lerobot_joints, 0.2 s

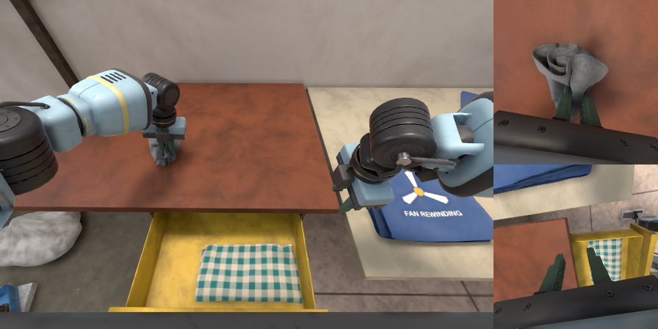R joints 107 51 -88 127 -102 88 -19, 420 -204 941, 14 0 -99, -99 -7 -14, 36. L joints 107 18 -105 47 89 -81 36, 645 247 846, -4 17 -98, 10 -98 -18, 13. Torso joints 436. Base. Head 0 50. Camera 174 -1 1343, 64 0 -77, 0 -100 0
{"right_j1.pos": 107.4, "right_j2.pos": 51.2, "right_j3.pos": -87.9, "right_j4.pos": 126.7, "right_j5.pos": -102.2, "right_j6.pos": 88.3, "right_j7.pos": -18.7, "right_grip.pos": 33, "left_j1.pos": 107.3, "left_j2.pos": 17.8, "left_j3.pos": -104.6, "left_j4.pos": 46.5, "left_j5.pos": 89.4, "left_j6.pos": -81.0, "left_j7.pos": 36.2, "left_grip.pos": 12, "t1.pos": 436.3, "forward.pos": 0.0, "left.pos": 0.0, "turn_left.pos": 0.0, "pan.pos": 0.0, "tilt.pos": 50.0}

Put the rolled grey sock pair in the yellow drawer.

{"right_j1.pos": 107.5, "right_j2.pos": 51.1, "right_j3.pos": -87.9, "right_j4.pos": 126.6, "right_j5.pos": -102.1, "right_j6.pos": 88.4, "right_j7.pos": -18.7, "right_grip.pos": 33, "left_j1.pos": 107.1, "left_j2.pos": 17.8, "left_j3.pos": -104.7, "left_j4.pos": 46.1, "left_j5.pos": 89.4, "left_j6.pos": -81.0, "left_j7.pos": 36.0, "left_grip.pos": 6, "t1.pos": 436.1, "forward.pos": 0.0, "left.pos": 0.0, "turn_left.pos": 0.0, "pan.pos": 0.0, "tilt.pos": 50.0}
